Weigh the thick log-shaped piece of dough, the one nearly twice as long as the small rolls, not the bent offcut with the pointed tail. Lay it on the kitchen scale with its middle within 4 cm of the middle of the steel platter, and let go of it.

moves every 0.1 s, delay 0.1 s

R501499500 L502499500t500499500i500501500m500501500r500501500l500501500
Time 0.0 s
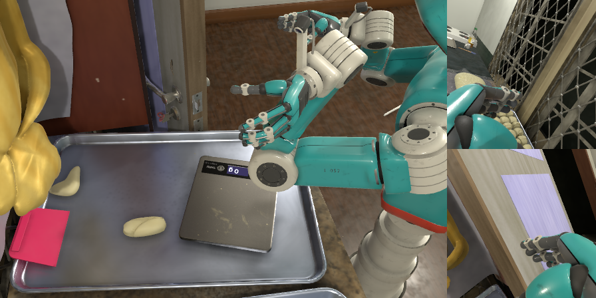C547 R532605426415512448447487584063t510492581i514569582m503570583r492570580l481569568e594644453 L504581343401512488489503599063t510508581i514431582m503430583r492430580l481431568e521627364

L498505503t500493502i500504501m500502500r500502500l500501501
L493515507499500498500t500475503i500513503m500508501e509520509
R502500499 L487526512498500495500t500501500i500499500m500501500e517532515
L482535518497501492500t500507498i500496499e521537510
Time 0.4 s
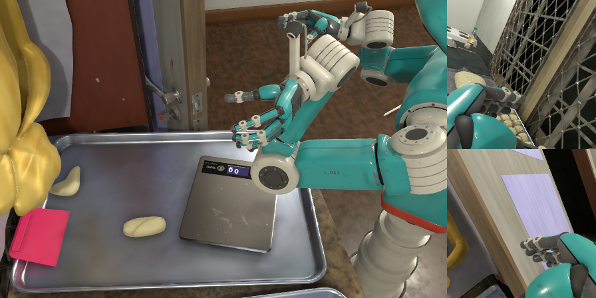C547 R532604426415512448447487584063t510492581i514569582m503570583r492570580l481569568e594644453 L502584345402513488489504599054t510499584i514436584m503433583r492432580l481432568e523631365

L479542520496501490500
L478545520495501489500
L478547520495501488500
L479548519495501488500
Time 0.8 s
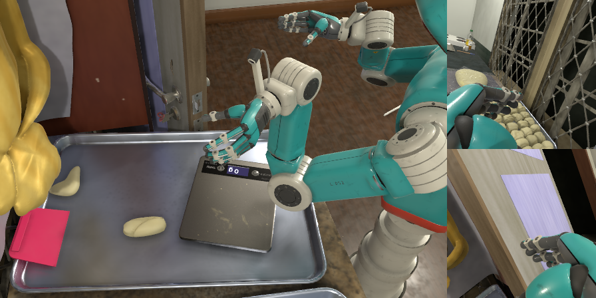C547 R532605426415512448447487584063t510492581i514569582m503570583r492570580l481569568e594644453 L492603354405527488491512599063t510505582i514432583m503432583r492432580l481432568e532646366

L480548518495501488500
L481548517495501487500
L481549517494501487500
L482550516494501487500
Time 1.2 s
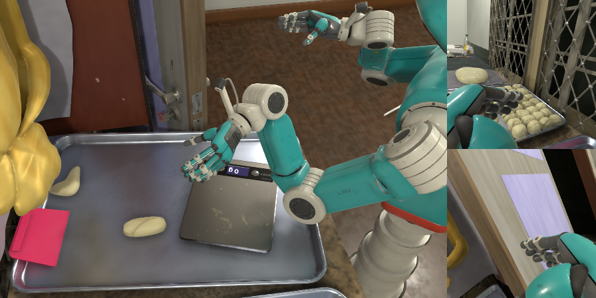C547 R532605426415512448447487584063t510492581i514569582m503570583r492570580l481569568e594644453 L483624362411543486495521598063t510506582i514432583m503432583r492432580l481432568e540654365

L484550514495501487500e505505500
L485549512495501488500e502502500
L487545510496501491500
L490539508
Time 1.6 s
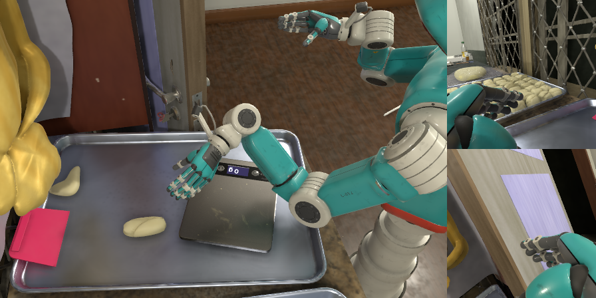C547 R532605426415512448447487584063t510492581i514569582m503570583r492570580l481569568e594644453 L476646368420557483501530595063t510506582i514432583m503432583r492432580l481432568e543657365

L493531506
L496523504e495498498
L498514502e494497496
L500506500e495497498
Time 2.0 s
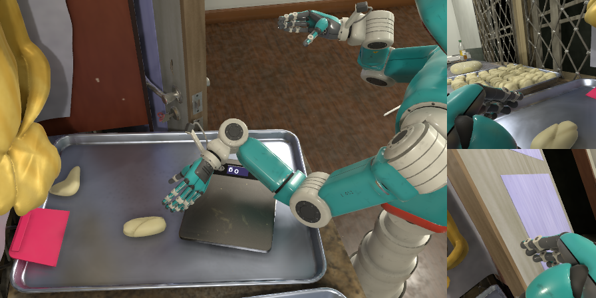C547 R532605426415512448447487584063t510492581i514569582m503570583r492570580l481569568e594644453 L473658371421558483502531595063t510506582i514432583m503432583r492432580l481432568e544657365

Le497498501
hold
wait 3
L502498499
hold
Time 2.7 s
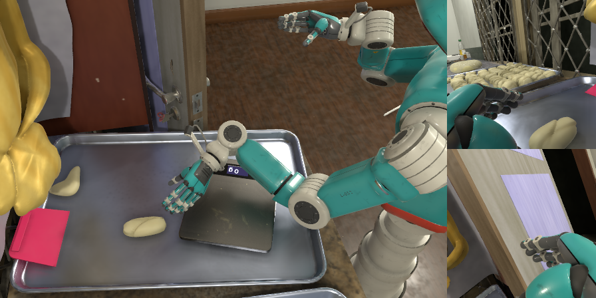C547 R532605426415512448447487584063t510492581i514569582m503570583r492570580l481569568e594644453 L473659371421558483502530595063t510506582i514432583m503432583r492432580l481432568e543657364

L502498499
hold
hold
L500500498
L494501495500499500500
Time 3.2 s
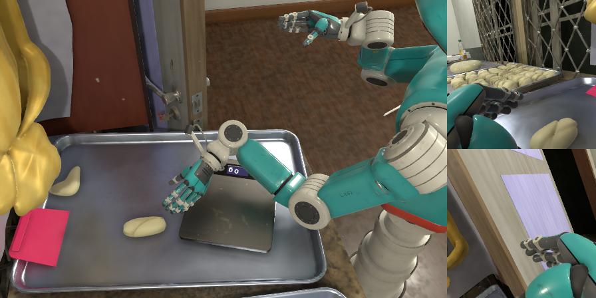C547 R532605426415512448447487584063t510492581i514569582m503570583r492570580l481569568e594644453 L473659371421558483502530595063t510506582i514432583m503432583r492432580l481432568e543657364

L488504490
L482508486500498499500
L479512484
L480515487500498500500
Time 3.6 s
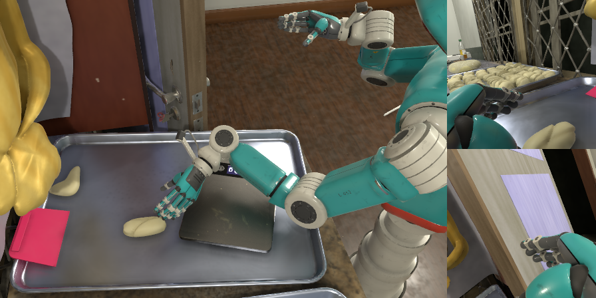C547 R532605426415512448447487584063t510492581i514569582m503570583r492570580l481569568e594644453 L468661367421559481500531595063t510506582i514432583m503432583r492432580l481432568e540655364

L485517489500498500500
L491517492
L496516495
L500512497
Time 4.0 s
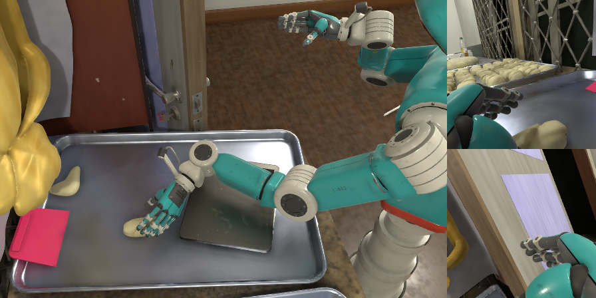C547 R532605426415512448447487584063t510492581i514569582m503570583r492570580l481569568e594644453 L460668363422559480498531595063t510506582i514432583m503432583r492432580l481432568e535650364

L502508499
hold
L502500499
hold
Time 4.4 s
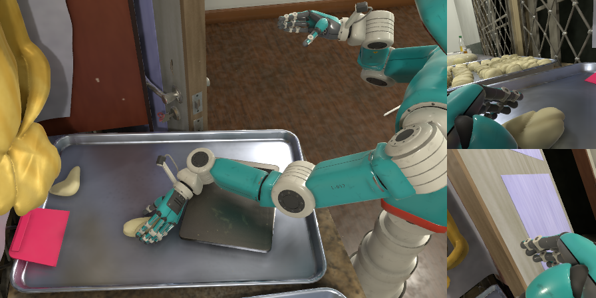C547 R532605426415512448447487584063t510492581i514569582m503570583r492570580l481569568e594644453 L460672362422559480498531595063t511505582i514432583m503432583r492432580l481432568e534649365

L502499499
hold
Lt499486501i500511500m500512500r500512500l500509504
hold
Lt499488500i500510499m500512500r500511500l500510503
Lt500492500i500510500m500512500r500512500l500512501
